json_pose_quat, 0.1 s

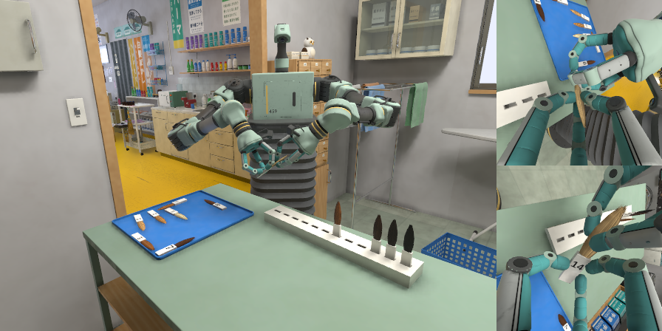R 542 -83 169, 40 46 -80, 91 -7 41, 22, tips 0 -24 132, 14 11 131, -13 10 130. L 526 -36 200, -18 -72 -66, -34 -59 73, 6, tips 0 10 147, 8 -7 146, -9 -7 146. Base. Camera 1498 -82 487, -95 -6 -29, -5 100 -3
{"right": {"position": [0.542, -0.083, 0.169], "rotation": [0.017, -0.657, -0.682, -0.319], "gripper": 0.022, "thumb": [0.000, -0.024, 0.132], "index": [0.014, 0.011, 0.131], "middle": [-0.013, 0.010, 0.130]}, "left": {"position": [0.526, -0.036, 0.200], "rotation": [0.410, 0.891, -0.197, -0.012], "gripper": 0.006, "thumb": [0.000, 0.010, 0.147], "index": [0.008, -0.007, 0.146], "middle": [-0.009, -0.007, 0.146]}, "base": [0.000, 0.000, 0.000]}

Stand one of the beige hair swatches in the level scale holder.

{"right": {"position": [0.541, -0.082, 0.170], "gripper": 0.024, "thumb": [0.000, -0.025, 0.132], "index": [0.015, 0.011, 0.131], "middle": [-0.014, 0.011, 0.130]}, "left": {"gripper": 0.000, "thumb": [0.000, 0.002, 0.143], "index": [0.000, 0.001, 0.141], "middle": [-0.002, 0.000, 0.141]}}
